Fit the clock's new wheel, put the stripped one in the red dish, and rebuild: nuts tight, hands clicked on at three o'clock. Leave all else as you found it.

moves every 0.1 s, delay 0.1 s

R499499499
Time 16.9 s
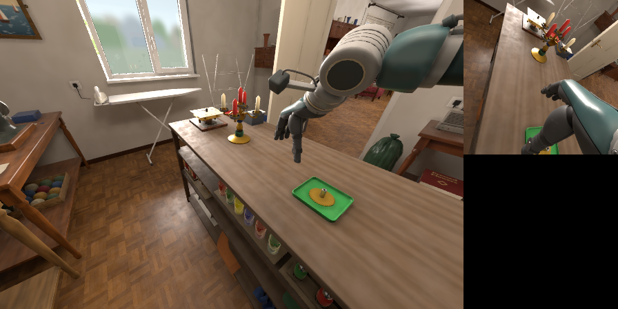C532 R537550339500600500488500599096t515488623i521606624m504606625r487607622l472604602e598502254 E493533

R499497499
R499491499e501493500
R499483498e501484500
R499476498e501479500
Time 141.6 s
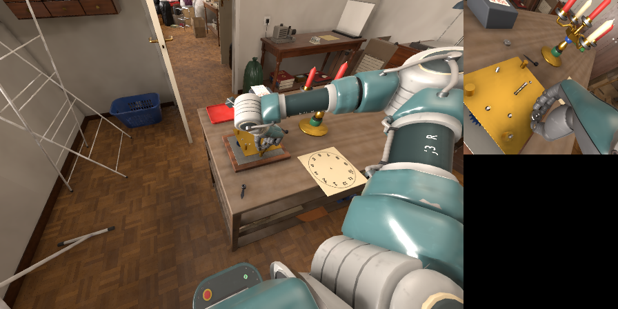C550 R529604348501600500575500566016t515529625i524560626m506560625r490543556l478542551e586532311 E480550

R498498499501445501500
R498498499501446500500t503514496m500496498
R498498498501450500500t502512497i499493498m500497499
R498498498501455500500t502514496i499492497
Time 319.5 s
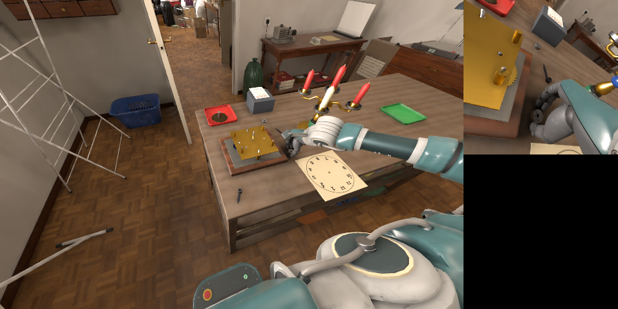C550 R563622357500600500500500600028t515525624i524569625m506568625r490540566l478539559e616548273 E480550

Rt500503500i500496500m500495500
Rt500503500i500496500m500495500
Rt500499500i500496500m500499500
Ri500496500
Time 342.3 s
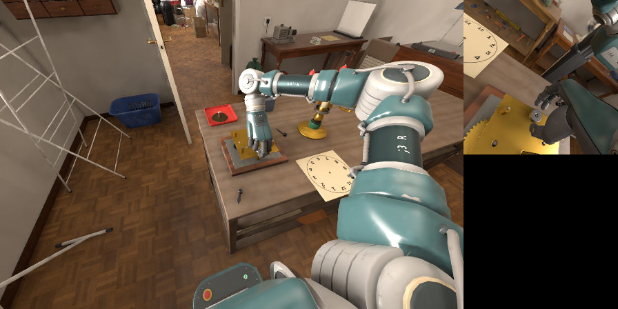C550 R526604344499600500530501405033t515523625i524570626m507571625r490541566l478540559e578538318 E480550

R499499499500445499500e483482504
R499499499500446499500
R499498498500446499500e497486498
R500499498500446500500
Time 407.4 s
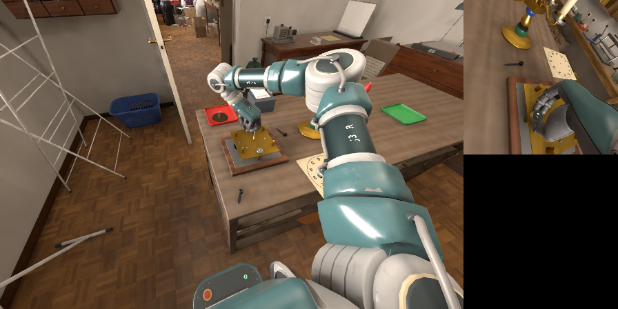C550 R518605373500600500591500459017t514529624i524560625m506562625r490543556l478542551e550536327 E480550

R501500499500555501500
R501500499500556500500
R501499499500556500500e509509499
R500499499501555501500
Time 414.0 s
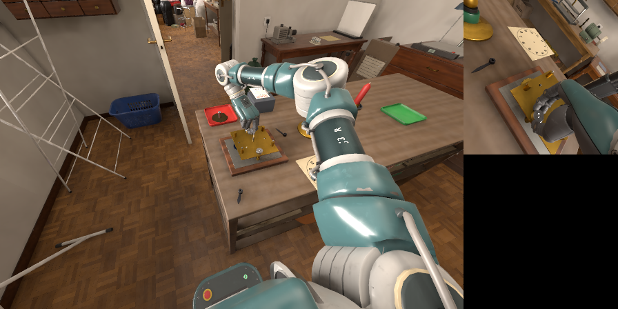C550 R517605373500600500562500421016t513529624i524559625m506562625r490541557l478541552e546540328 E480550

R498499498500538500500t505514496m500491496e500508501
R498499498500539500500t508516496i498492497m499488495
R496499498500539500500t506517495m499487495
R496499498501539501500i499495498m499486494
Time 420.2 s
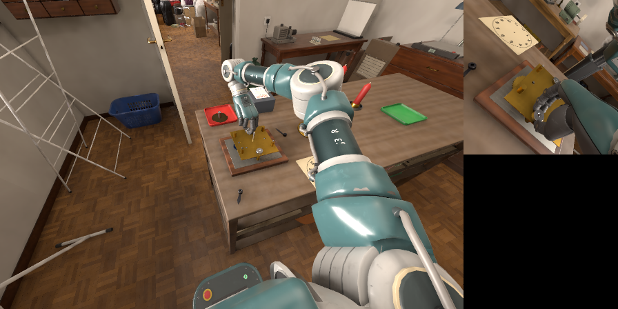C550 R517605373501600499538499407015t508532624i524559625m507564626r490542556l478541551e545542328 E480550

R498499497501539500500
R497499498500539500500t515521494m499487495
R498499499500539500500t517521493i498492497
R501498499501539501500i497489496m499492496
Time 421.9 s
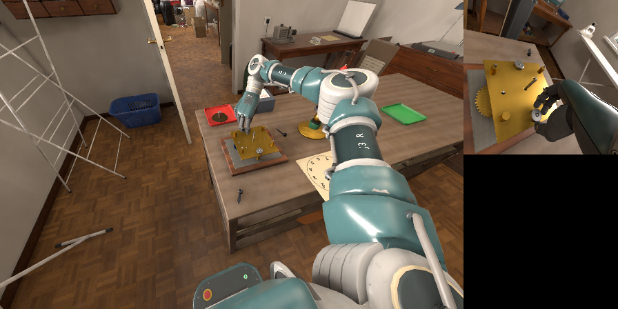C550 R517605373500600500450499413022t509528624i525567626m505562623r490543557l478541551e561544325 E480550

Rt506493501m501514502r500498507l501498506
Rm500505501r500500504l500499503
Rm500500501r500500504
Rt500501500m500498500r500500502l500500502
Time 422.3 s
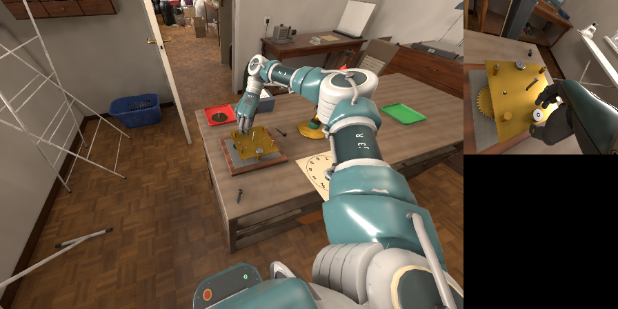C550 R517605373500600500451500413037t514521625i524572626m506574625r490541562l478540556e561544325 E480550

R500496498t500501500m500498500r500500502
R500489498
R500487498r500499501l501500502
R499492498r500499501
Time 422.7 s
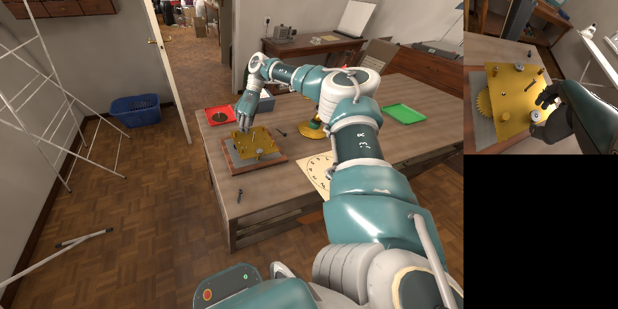C550 R517602373500600500451500413035t515522625i524572626m506572625r490541565l478540558e561543325 E480550

Rr500499501
R499499499
hold
R500490498
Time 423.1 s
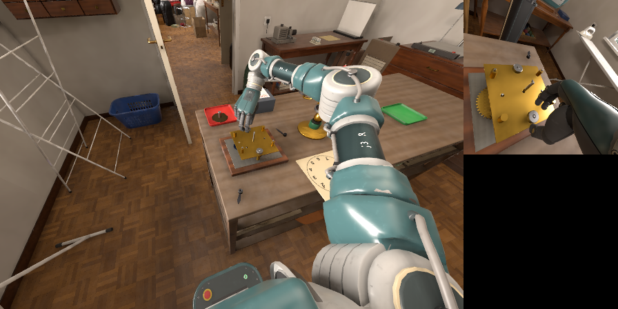C550 R517601373500600500451500413035t515522625i524572626m506572625r490540566l479539559e561543325 E480550

R500474498
R503466491503499500500t500506500i500494500m500495500
R509472479507496502500e532481485
R516482466510493503500t500506500i500494500m500495500e548485477
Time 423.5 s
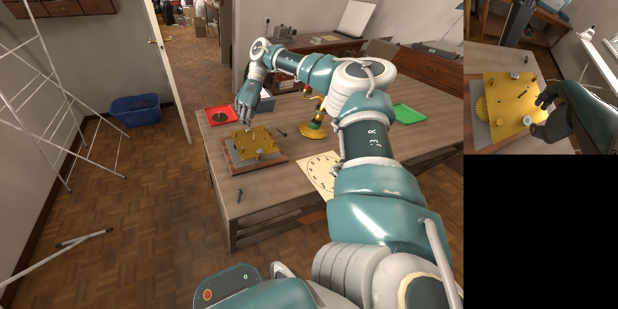C550 R518591371500600503452502412029t515525625i524569626m506569625r490540566l479539559e564539324 E480550

R520492457513491504500t500501500i500498500m500499500e557493469
R520498454514490505500t501506498i499496499m500497499e557502465
R520500453514489505500t500502500i500498500m500498500e553507462
R520500453514489505500t501505499i499496499m500498499e549511459
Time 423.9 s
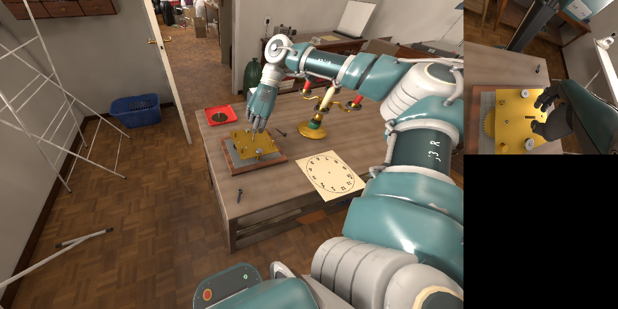C550 R527588353491597524465519408018t515531624i524563625m506565625r490540566l479539559e592536307 E480550

R521501453514489505500t501510497i499494498m500495498r500500497l500500498
R521501454514489505500t500501500i500499500m500499500r500500501l500499500
R521501454514489504500t499496501i501503501r500500501
R521501455514490504500l500500501
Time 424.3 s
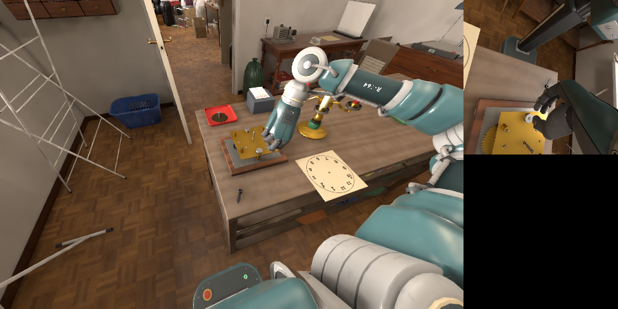C550 R534589337480590540476535409011t516535623i523560625m506562624r490540565l479539559e606542293 E480550

R522502456514490504500m500501501
R525502460514489505500
R529503465514489505500e514547437
R533505472514490504500
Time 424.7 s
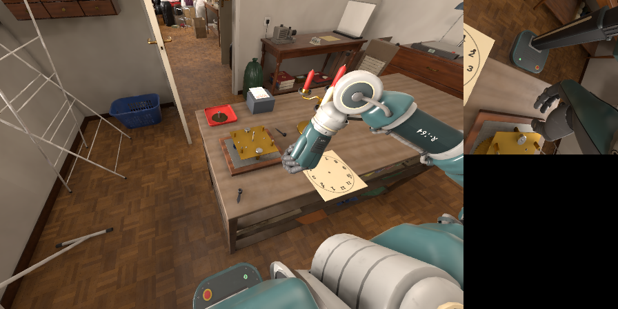C550 R544589320467577554487553416018t515531624i524563625m506564625r490540566l479539559e618557270 E480550

R537507479514490504500
R541508486514489504500
R544509491514489504500e490523434
R546510495514490504500e489509438
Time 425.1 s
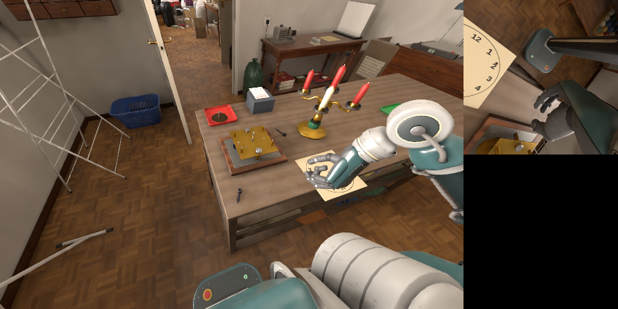C550 R560591313453562563495569428018t515531624i524563625m506564625r490540566l479539559e618577242 E480550

R548510496514490504500e488502445
R548510497515490504500e485509458
R548510498515490504500e487506468
R547510498515489504500e490503477
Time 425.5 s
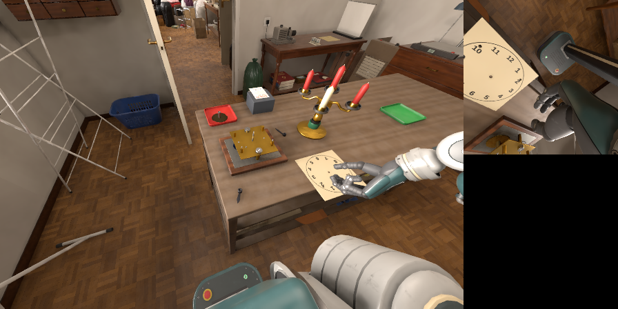C550 R580595311440544567499583444018t515531624i524563625m506564625r490540566l479539559e612581219 E480550

R547509498515489504500e493503486
R546510498515490504500e497498493
R546510498515490504500e500498499
R546510498515490504500e504494504
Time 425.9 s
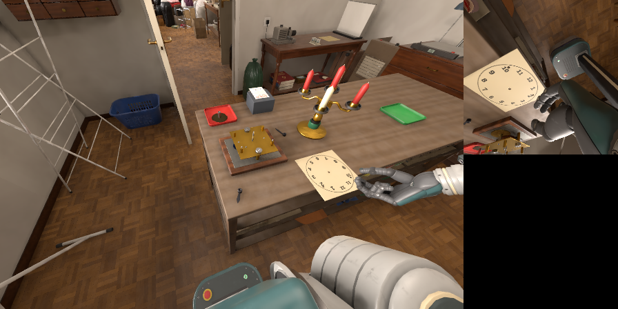C550 R603599309426523563500594466018t515531624i524563625m506564625r490540566l479539559e609581212 E480550

R546510499515489504500e507495512
R544513500515489504500e511492519
R541518503515490504500e511496526
R535525506514490504500e511497532
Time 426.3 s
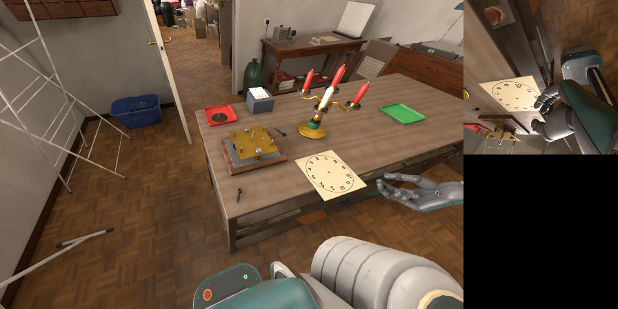C550 R622604309416505554497599487018t515531624i524563625m506564625r490540566l479539559e612579219 E480550

R529532509514490503500e510503541
R520534509512492502500
R509531507507496501500
R500527504
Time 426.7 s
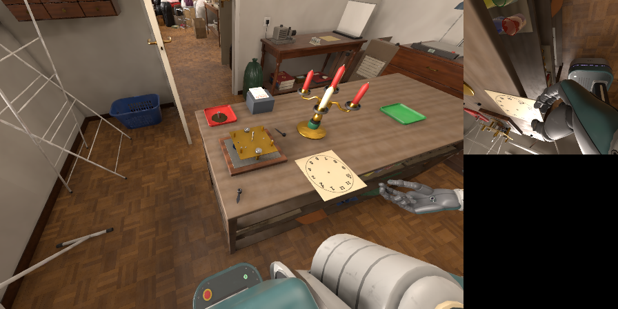C550 R630618311410493543493600503018t515531624i524563625m506564625r490540566l479539559e614582232 E480550

R495525503501500500500
R495518502500500500500
R497509501
hold
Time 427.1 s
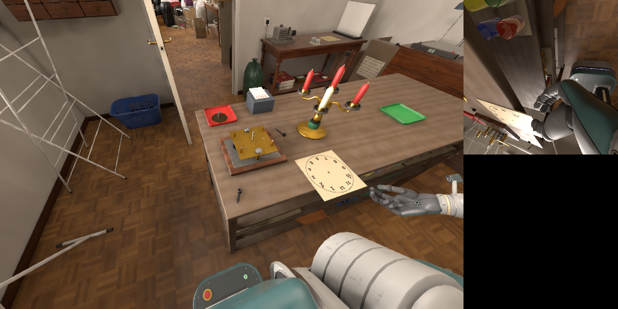C550 R630626312410492543493600503018t515531624i524563625m506564625r490540566l479539559e614585235 E480550

hold
R498499500
R493498502500500499500
R484497506
R479497508
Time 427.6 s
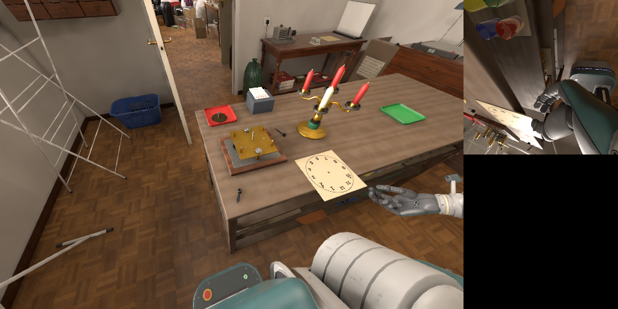C550 R629626313410493543494600503018t515531624i524563625m506564625r490540566l479539559e614585234 E480550

R480498508
R483499508
R483500508
R483500507
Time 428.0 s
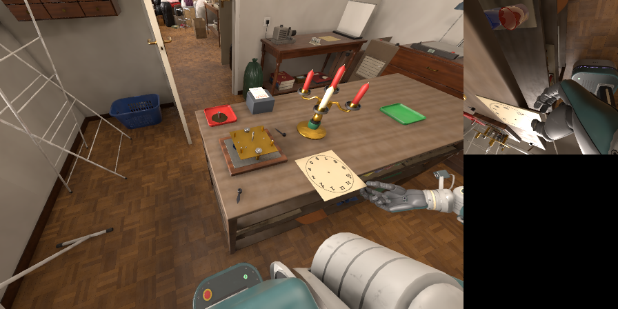C550 R621625316410493543494600503018t515531624i524563625m506564625r490540566l479539559e613586231 E480550

R483500507
R487499505e498505500
R493499503
hold
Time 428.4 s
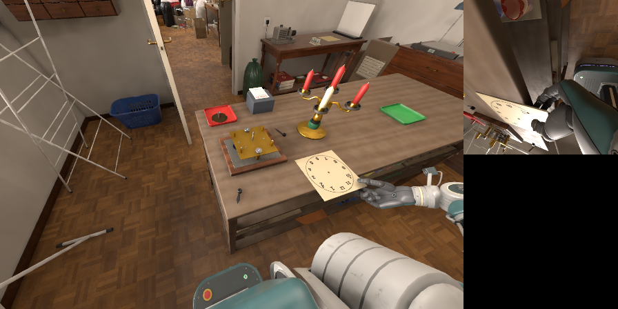C550 R615625319410493543494600503018t515531624i524563625m506564625r490540566l479539559e612587229 E480550

hold
Rt500505500i500495500m500495500
hold
Ri500494500m500495500
Rt500504500i500494500m500495500
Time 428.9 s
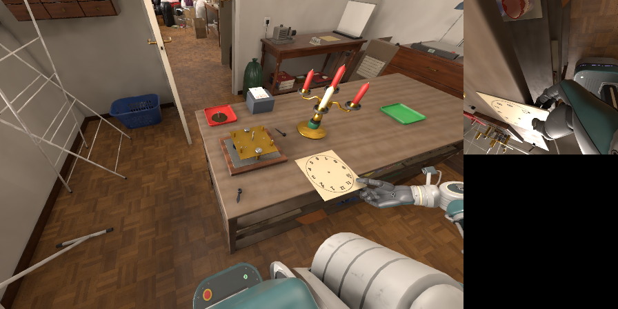C550 R615625319410493543494600503011t515534624i524560626m506560626r490540566l479539559e612588229 E480550

Ri500494500m500495500
Rt500504501i499494500m500494500
Rt500504500i499500499m500495499
Rt500502499i499499499m500498499
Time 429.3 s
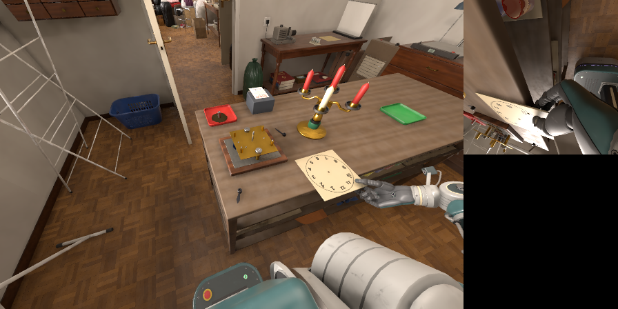C550 R615625319410493543494600503002t515537625i524554626m506554626r490540566l479539559e612588229 E480550

Rt502521491i497488495m499491494r500500499l500500499
Rt505538478i495478490m498482488r500500497l501500497
Rt509548465i493472485m498475483
Rr500500497l501501497
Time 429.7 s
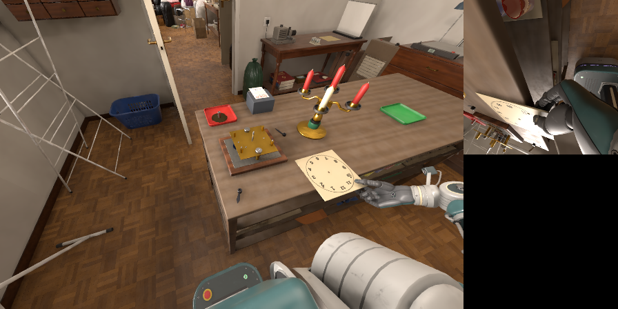C550 R615625319410493543494600503000t515540624i523552625m506552624r490540564l479539557e612588229 E480550

Rr500500497l501500498
Rr500500497l500500498
Rt508546466r500500497l500500498
hold
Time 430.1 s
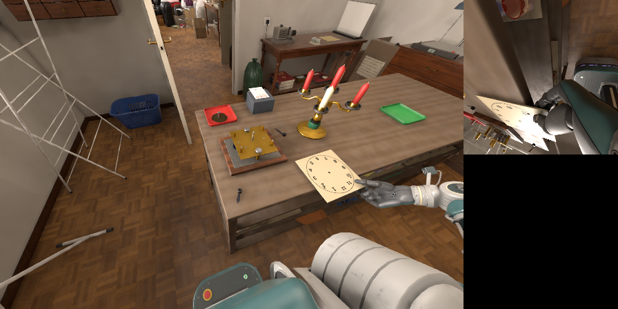C550 R615625319410493543494600503000t515541623i524552626m506552624r490540561l479539555e612588229 E480550

Rr500501497l500501498
hold
hold
R498500501r499501499l500501499
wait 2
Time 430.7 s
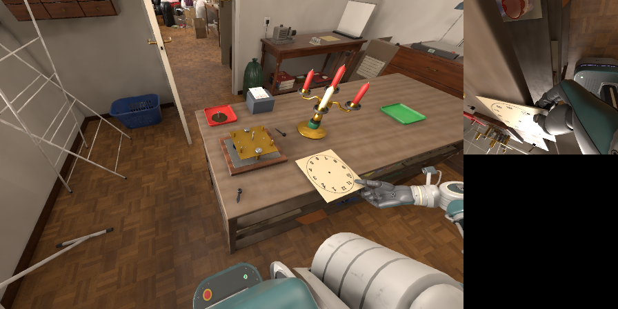C550 R615625319410493543494600503000t515541623i524552626m506552624r490541557l479541552e612588229 E480550

Ri492473484r500501499l500501499
hold
R499498500
R499496500
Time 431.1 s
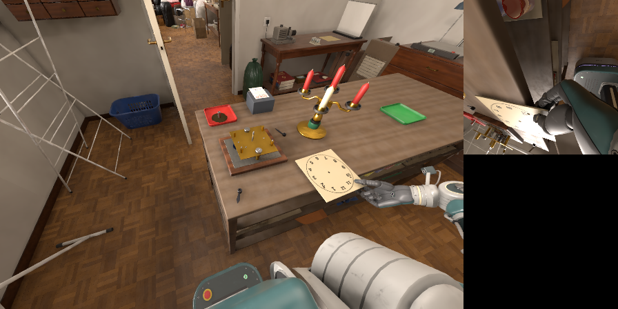C550 R615625319410493543494600503000t515541623i524552626m506552624r490542556l478542551e612588229 E480550

R499494500
R498493500
R498493500
R499493500500500500500
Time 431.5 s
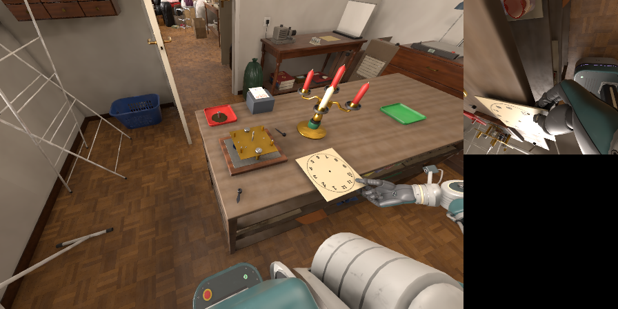C550 R615623319410493543494600503000t515541623i524552625m506552625r490542556l478542551e612587229 E480550

R499492500
R499489500
R498485499
R498480500
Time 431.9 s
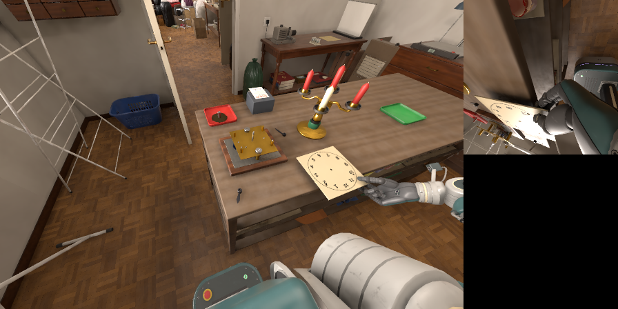C550 R615620319410494543494600503000t515541623i524552625m506552625r490542556l478542551e612585228 E480550

R499479500
R499486500
hold
hold
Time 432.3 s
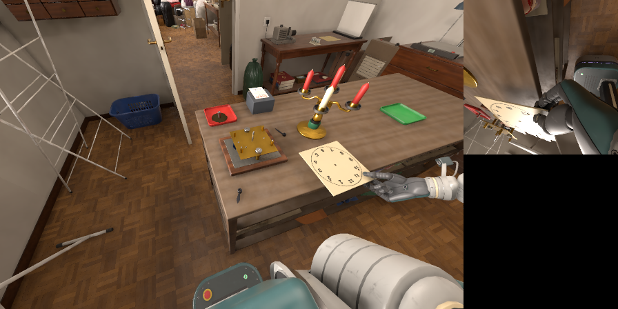C550 R615613319410494543494600503000t515541623i524552625m506552625r490542556l478542551e613583227 E480550

hold
R490484497499502500500e498499491
R480469495497504499500e497496482
R468466495497504499500e496495479
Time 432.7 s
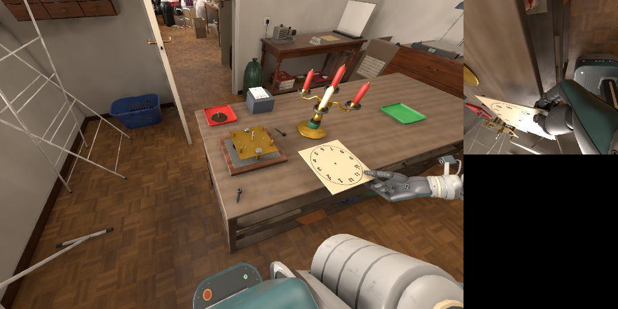C550 R612608319411494545495600502000t515541623i524552625m506552625r490542556l478542551e613583225 E480550

R459472497e495497481
R452477498e494500484
R449481500500500501500e495501488
R449484504e497501494
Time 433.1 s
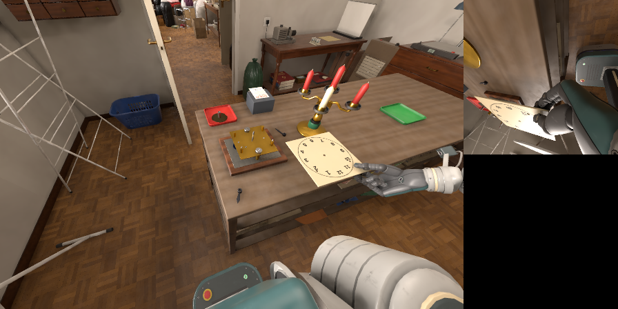C550 R592596318412496548495600500000t515541623i524552625m506552625r490542556l478542551e610581215 E480550

R449486508e500501501
R450490516e505499511
R452494523e509497521
R455497529e511495530
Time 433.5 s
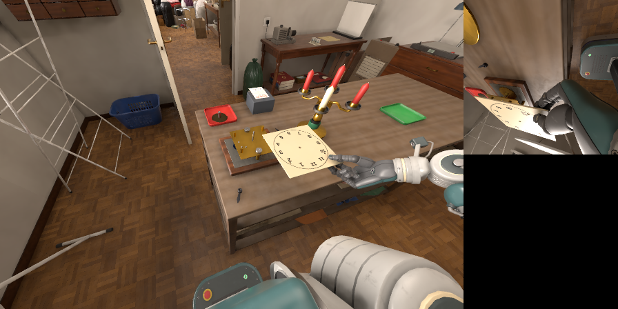C550 R572592324412496548495600499000t515541623i524552625m506552625r490542556l478542551e612580219 E480550

R457499533e512494537
R458501534e512491541
R459501533t507546467m498477485r500501499e511488543
R462501530e509486542
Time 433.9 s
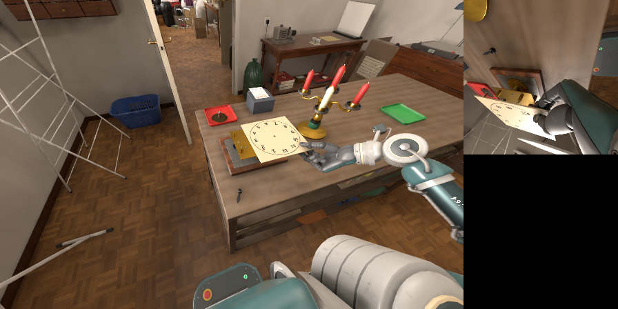C550 R556592336412496548495600500000t515541623i524552625m506552625r490542556l478542551e616578230 E480550

R467502526e506486539
R477504519e504489527
R487506511e501494517
R495505504
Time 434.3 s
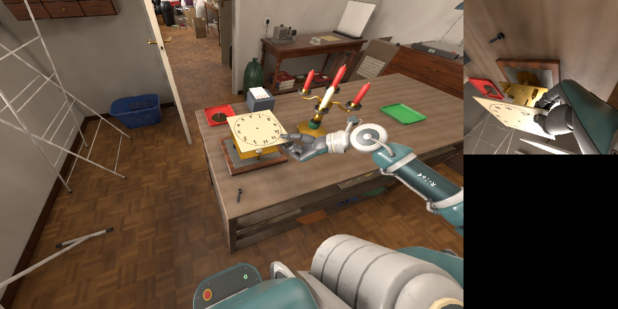C550 R544593346412496548495600500000t515541623i524552625m506553625r490543555l478542551e619572245 E480550

hold
hold
R500500499
hold
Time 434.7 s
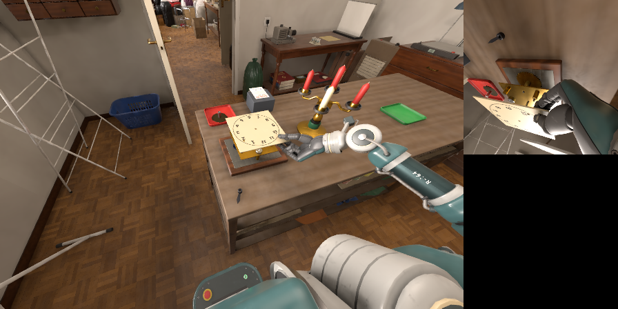C550 R543594347412496548495600500000t515541623i524552625m506553625r490543555l478542551e619571248 E480550

R498501500499500500500
R496503500498500500500
R496504501
R496503501499500500500
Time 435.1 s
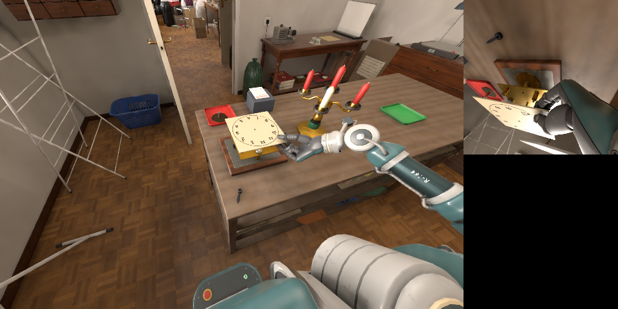C550 R543595347412497548495600498000t515541623i524552625m506553625r490543555l478542551e619571248 E480550

R497501500
hold
R499502499
R499503499
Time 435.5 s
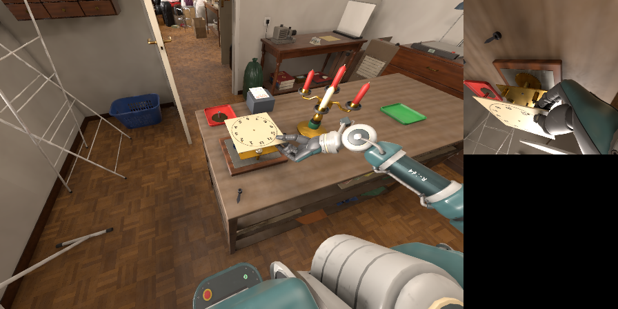C550 R542596348412497548495600497000t515541623i524552625m506553625r490543555l478542551e619570250 E480550

R499504499
R500503499
R500504499
R499504499
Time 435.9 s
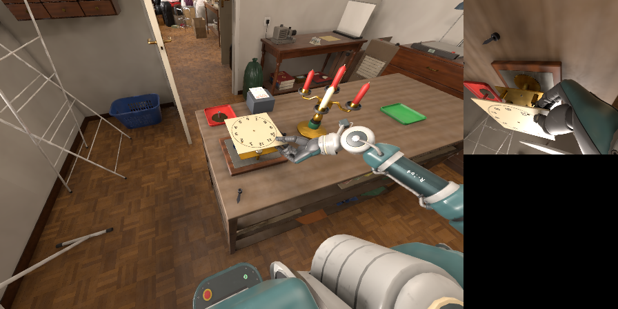C550 R542598348412497548495600497000t514541623i524551625m506553625r490543555l478542551e619570250 E480550

hold
R499500499
hold
hold
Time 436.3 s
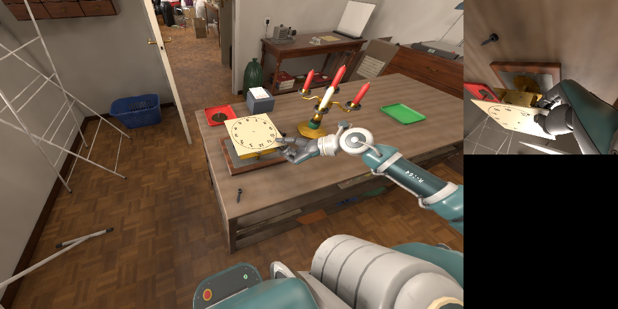C550 R542599347412497548495600497000t514541623i524551625m506553625r490543555l478542551e619570250 E480550

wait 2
R499499499
R499499498
R499499498500500501500
Rt509545468i492473484m498476484
hold
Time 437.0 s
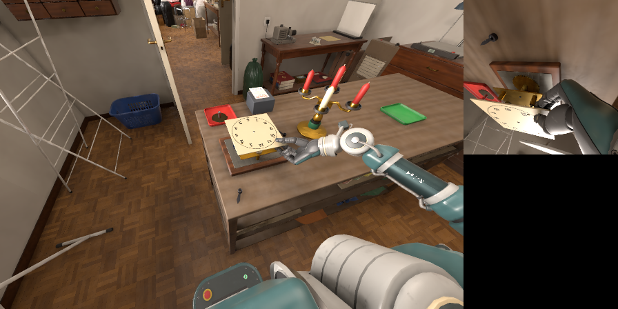C550 R542599347412497548495600497000t514541623i524551625m506553625r490543555l478542551e619570249 E480550

R499499499500500500500
hold
R498500499
R498501499
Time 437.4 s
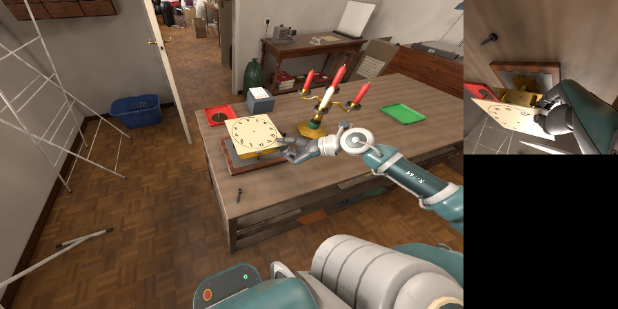C550 R542599347412497548495600497000t515541623i524551625m506553625r490543555l478542551e619570249 E480550

R498502499
hold
hold
hold
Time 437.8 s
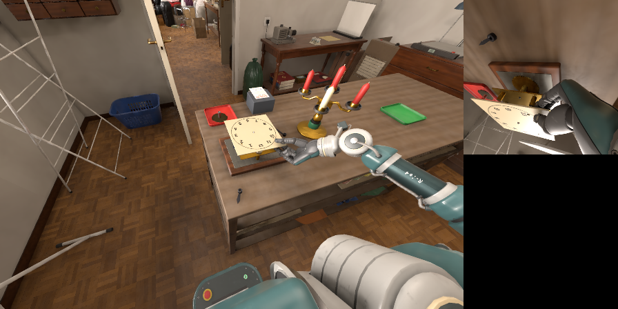C550 R542600347412497548495600497000t515541623i524551625m506553625r490543555l478542551e619570250 E480550

R500500499499499499500
R500502499
R500502499499499499500
R499502499499500498500
